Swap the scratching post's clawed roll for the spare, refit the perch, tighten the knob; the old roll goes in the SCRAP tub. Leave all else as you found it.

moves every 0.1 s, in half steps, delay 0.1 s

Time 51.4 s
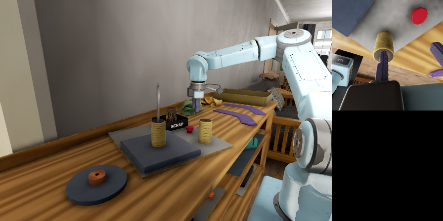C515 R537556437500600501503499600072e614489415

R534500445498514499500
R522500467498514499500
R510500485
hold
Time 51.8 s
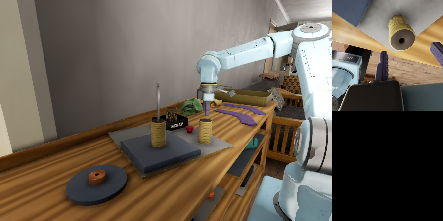C515 R542556429500600501512499599072e620486411

hold
R500500500
hold
R500510500
R499522502
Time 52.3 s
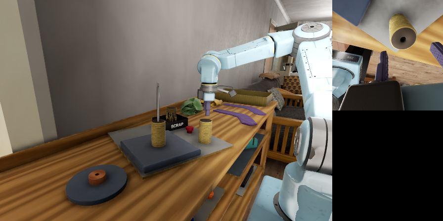C515 R542557429500600500512500599072e620487411

R499538504499502502500
R501552506e499534523
R499548507500500500500e499532523
R499530507500500500476
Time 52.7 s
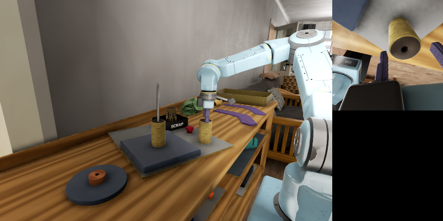C515 R542566430500600500513500599072e620491414

R500514503
hold
hold
hold
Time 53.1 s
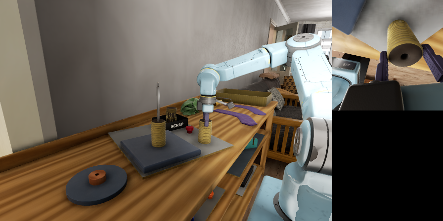C515 R542568430500600500513500599056e619494416

hold
hold
R500490500
R500474500500500500490
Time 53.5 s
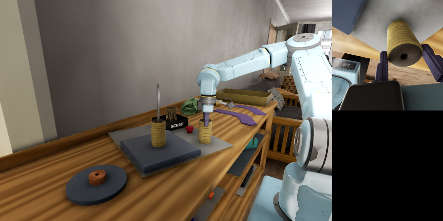C515 R542568430500600499513501599055e619493416

R499448502
R497420500e499458470
R488396495501500498500e491448464
R478384492e478444461
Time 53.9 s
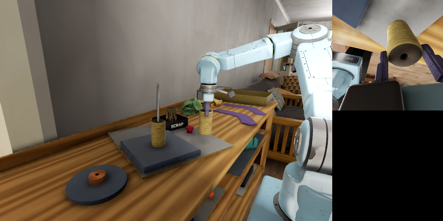C515 R541551430500600500513500599055e619484410

R460380485e464442462
R447384480e449446468
R432392475e435452472
R420402471e424458476
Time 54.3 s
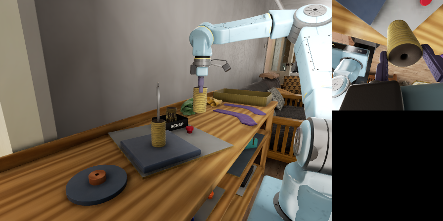C515 R530526426500600500513500599055e608473402

R413408467e417464478
R409410466e410468478
R411414466e408472476
R410414465e404476472
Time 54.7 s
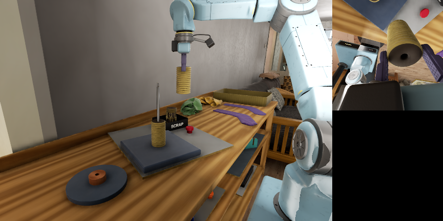C515 R513508419500600500513500599055e594467399

R417422468e406484472
R425432472e412492474
R441464477e433500487
R453496482e454508499
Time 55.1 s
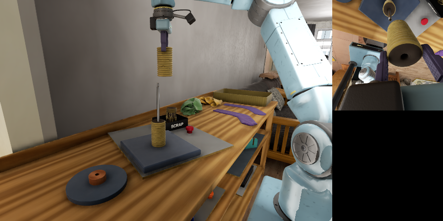C515 R495492411500600500513500599055e571463392

R474520491
R490528497
R500518500
R500506500
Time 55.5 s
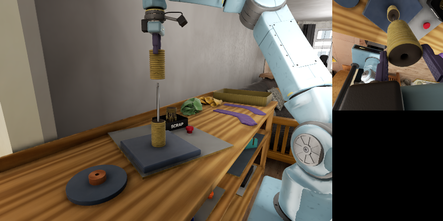C515 R491497410500600500513500599055e569465394

hold
R500500500
hold
R500508500
R501516498
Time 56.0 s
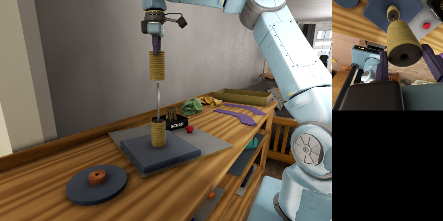C515 R491497410500600500513500599055e569465394

R501524498
R501530498
R500540500e508514522
R502548501e510518526
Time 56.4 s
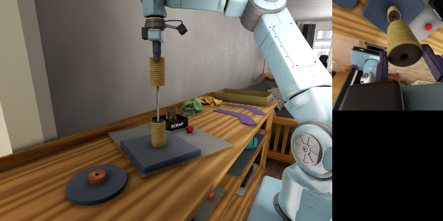C515 R491504410500600500513500599055e571467397

R502560501e510522529
R500574500e509526533
R500582500e508530535
R500582500e506532534
